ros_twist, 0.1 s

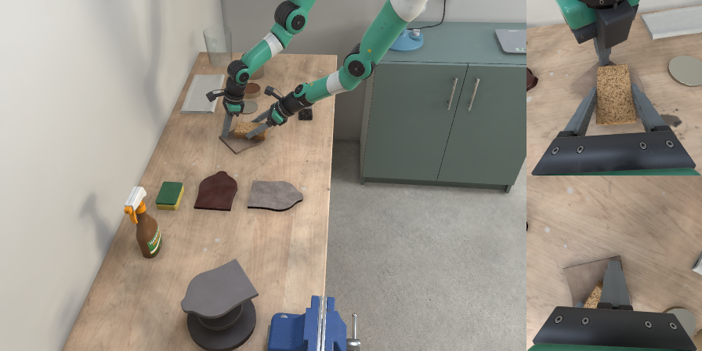R 451 -150 905, 30 -2 -95, -6 -100 1, 0. L 360 -120 917, 67 -39 -63, -51 -86 0, 61. Base. Camera 743 1164 1954, -22 -69 -69, -93 35 -5

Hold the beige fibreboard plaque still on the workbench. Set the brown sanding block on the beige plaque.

right_twist: {linear: {x: 0.000, y: 0.000, z: 0.000}, angular: {x: 0.00, y: 0.00, z: 0.00}}
right_gripper: {position: 0.000}
left_twist: {linear: {x: -0.004, y: -0.003, z: 0.000}, angular: {x: 0.00, y: 0.00, z: 0.00}}
left_gripper: {position: 0.051}
cmd_vel: {linear: {x: 0.000, y: 0.000}, angular: {z: 0.00}}
